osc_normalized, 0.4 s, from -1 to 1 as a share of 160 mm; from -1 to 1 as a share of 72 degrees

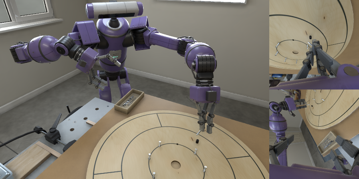R 533 -92 246, 29 76 -58, -20 -54 -82, 128. L 850 217 134, 42 -9 -90, 17 99 -2, 3. Camera 1270 -190 625, -82 23 -52, 27 96 0

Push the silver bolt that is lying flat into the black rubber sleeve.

[-0.002, -0.001, -0.002, 0.000, 0.000, 0.000, -1.00, 0.010, 0.001, -0.086, 0.001, -0.005, -0.003, 0.93]
